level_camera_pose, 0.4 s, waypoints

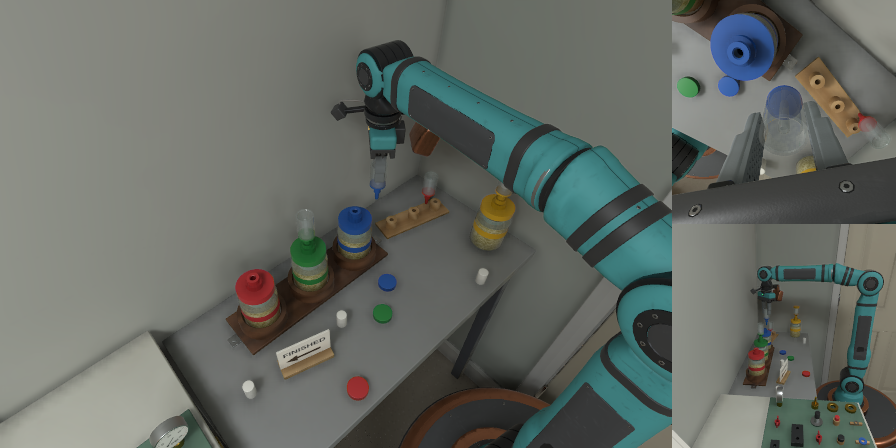R 81 570 684, 0 100 0, 0 0 100, 34. Camera 1595, -1 73 68, 100 2 0
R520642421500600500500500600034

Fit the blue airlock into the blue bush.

R508637412500600500502500600025
